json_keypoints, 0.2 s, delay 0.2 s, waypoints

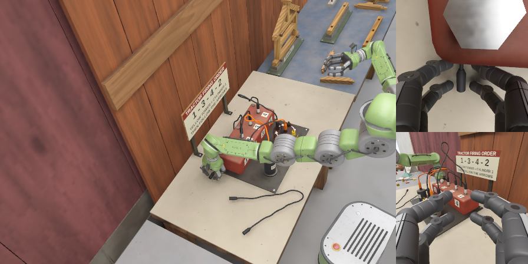R 492 -276 242, 50 86 -5, 87 -50 0, 23, tips 19 -20 147, 18 20 146, -18 19 147, -18 -20 147. L 685 407 11, 17 -3 -98, -97 -16 -16, 24, tips 18 20 147, 18 -20 147, -18 -20 147, -18 19 146. Base. Camera -131 1077 1423, 54 -42 -73, -73 -66 -16
{"right": {"points": [431.7, -379.5, 248.0, 472.8, -264.9, 241.5, 510.4, -286.6, 241.6], "thumb": [18.7, -19.9, 146.5], "index": [18.4, 19.6, 146.5], "middle": [-18.4, 19.5, 147.0], "ring": [-18.4, -19.8, 146.7]}, "left": {"points": [664.1, 410.8, 128.8, 663.4, 403.6, 7.0, 705.9, 410.6, 14.2], "thumb": [18.5, 19.7, 146.8], "index": [18.4, -19.9, 146.9], "middle": [-18.4, -20.0, 146.6], "ring": [-18.4, 19.4, 146.3]}, "base": [0.0, 0.0, 0.000]}

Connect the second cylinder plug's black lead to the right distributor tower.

{"right": {"points": [432.0, -378.7, 248.2, 472.7, -263.8, 241.5, 511.1, -285.9, 241.7], "thumb": [18.0, -19.8, 147.0], "index": [18.4, 20.3, 146.4], "middle": [-18.4, 19.8, 146.5], "ring": [-18.4, -19.8, 147.0]}, "left": {"points": [664.4, 410.7, 127.0, 669.1, 404.2, 6.1, 701.1, 409.5, 11.6], "thumb": [18.5, 14.4, 146.8], "index": [18.4, -13.9, 146.9], "middle": [-18.4, -14.9, 146.6], "ring": [-18.4, 15.1, 146.7]}, "base": [-0.1, 0.2, 0.000]}
